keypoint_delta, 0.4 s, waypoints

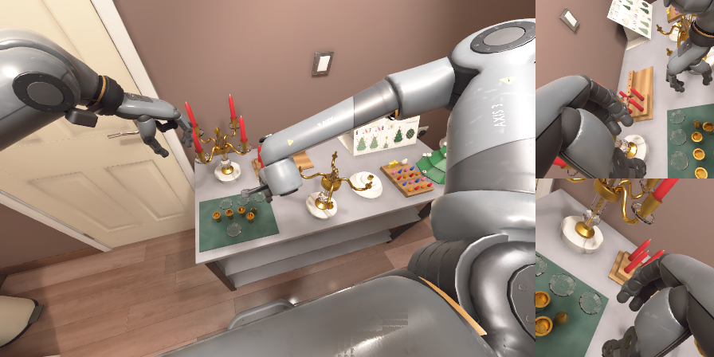R -3 495 357, 0 100 1, -20 -1 98, 46, tips 17 16 124, 26 78 125, 6 79 125, -13 40 67. L -223 278 336, 0 100 2, -71 1 -70, 39, tips 17 -19 124, 26 -75 125, 6 -75 125, -13 -40 67. Base. Head -16 50. Camera 689, 0 77 64, 100 0 0

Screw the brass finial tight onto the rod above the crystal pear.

R478547518507500524487499478t501518497i499489498m500490497r500500498 L500500500497500497503500504t500500500i500500500m500500500r500500500 B500500500 E500500
